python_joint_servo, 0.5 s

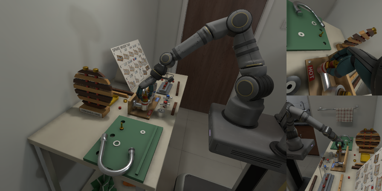R joints 47 28 47 114 11 19 -55, 504 34 95, -1 -2 -100, 80 60 -2, 23, tips 12 22 104, 19 57 105, 4 57 105. Torso joints 574. Base. Camera 303 693 493, 27 -83 -49, -94 -34 6
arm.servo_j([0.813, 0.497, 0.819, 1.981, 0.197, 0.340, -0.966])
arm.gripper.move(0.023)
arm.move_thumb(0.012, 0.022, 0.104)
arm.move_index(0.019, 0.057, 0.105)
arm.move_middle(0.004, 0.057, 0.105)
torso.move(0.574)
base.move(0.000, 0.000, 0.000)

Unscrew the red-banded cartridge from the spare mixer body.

arm.servo_j([0.736, 0.975, 0.955, 1.382, -0.121, 1.225, -1.746])
arm.gripper.move(0.008)
arm.move_thumb(0.015, 0.047, 0.095)
arm.move_index(0.018, 0.042, 0.100)
arm.move_middle(0.004, 0.045, 0.100)
